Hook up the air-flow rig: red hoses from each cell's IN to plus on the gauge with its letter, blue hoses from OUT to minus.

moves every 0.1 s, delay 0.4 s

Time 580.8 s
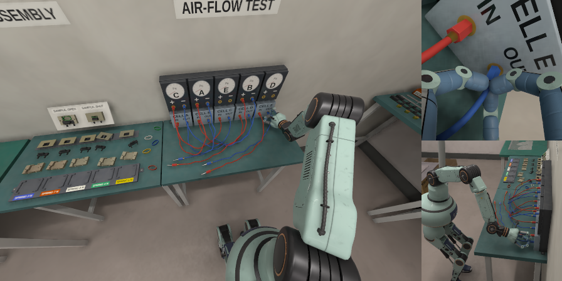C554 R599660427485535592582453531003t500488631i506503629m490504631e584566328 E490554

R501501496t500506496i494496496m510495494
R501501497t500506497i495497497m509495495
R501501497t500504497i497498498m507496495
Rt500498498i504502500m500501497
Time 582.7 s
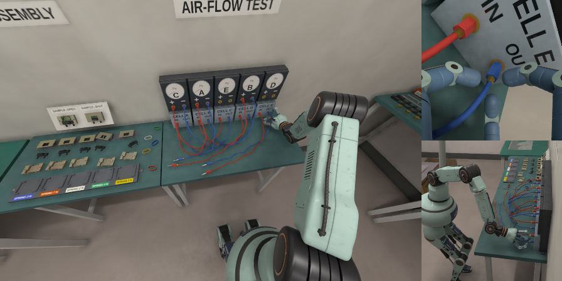C554 R599659423485535592582453531027t500478632i519511633m481511632e584564326 E490554

R489483457488506501500
R483492451486507502500
R481496450484507502500t500498500
R478497450484506501500
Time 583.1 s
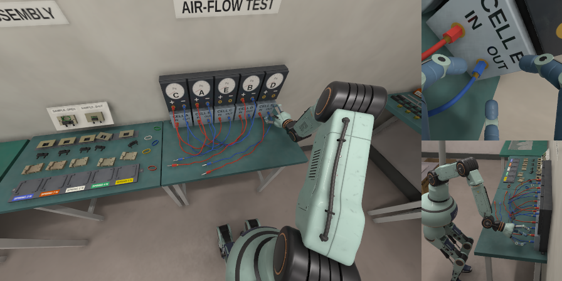C554 R599649418488537592583453529070t500459645i538522646m462522646e582553321 E490554

R474497451484505500500
R468498456484503500500
R463498460485502500500
R459498464485501500500
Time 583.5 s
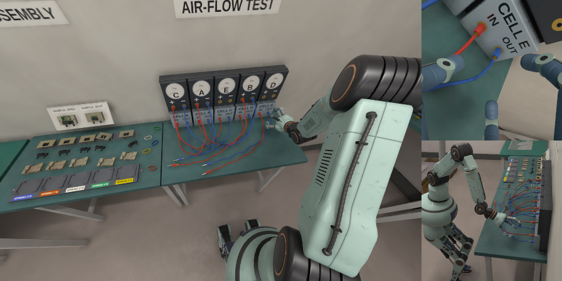C554 R594644398496553584587460529073t500457646i539523647m461522646e574534311 E490554

R455498466485499500500
R452498469486498500500
R451499472486497499500
R451499475486496499500
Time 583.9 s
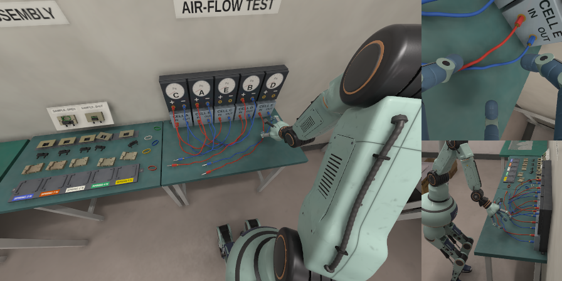C554 R581644378500570571589467532073t500455647i539523647m461522646e564522299 E490554

R450500477487496499500
R449500479487495499500
R447500479487495499500
R445500479487495499500
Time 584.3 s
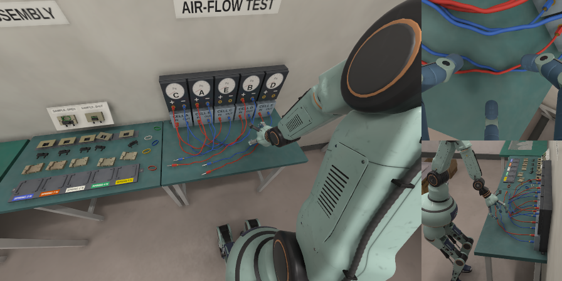C554 R561643364500583555588473540073t500455647i539523647m461522646e553514289 E490554

R444501480487494499500
R444501481486494499500
R444501482486494499500
R445500483487495499500
